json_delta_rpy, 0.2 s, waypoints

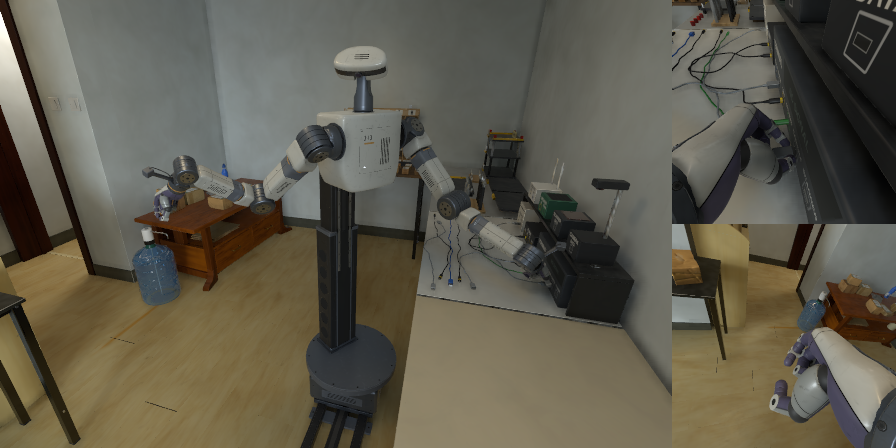R -191 -693 288, 5 -33 -94, -99 -13 0, 11, tips 17 28 106, 17 66 108, 7 43 74, -10 40 66, -21 39 59. L 626 415 40, 43 42 -80, 70 -71 1, 4, tips 15 -34 123, 16 -61 126, 7 -45 62, -10 -43 56, -22 -42 51. Base. Camera 1029 -828 719, -75 54 -39, 59 81 -1

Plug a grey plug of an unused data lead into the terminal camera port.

{"right": {"position": {"x": 0.1, "y": 0.3, "z": 0.1}, "rotation": {"roll": 0.0, "pitch": 0.1, "yaw": -0.2}, "thumb": {"thumb_x": 0.1, "thumb_y": -0.4, "thumb_z": 0.1}, "index": {"index_x": 0.3, "index_y": 0.5, "index_z": 0.2}, "middle": {"middle_x": 0.0, "middle_y": 0.1, "middle_z": 0.2}, "ring": {"ring_x": 0.0, "ring_y": 0.1, "ring_z": -0.5}, "little": {"little_x": 0.4, "little_y": 0.0, "little_z": -0.1}}, "left": {"position": {"x": -7.2, "y": -4.4, "z": -1.1}, "rotation": {"roll": 0.0, "pitch": 0.0, "yaw": 0.1}, "grip": 0.00, "thumb": {"thumb_x": 5.0, "thumb_y": -27.0, "thumb_z": -11.0}, "index": {"index_x": 3.0, "index_y": 21.0, "index_z": -8.0}, "middle": {"middle_x": -1.0, "middle_y": 0.0, "middle_z": 1.0}, "ring": {"ring_x": -0.2, "ring_y": 0.2, "ring_z": -0.1}, "little": {"little_x": 0.0, "little_y": 0.0, "little_z": 1.0}}}
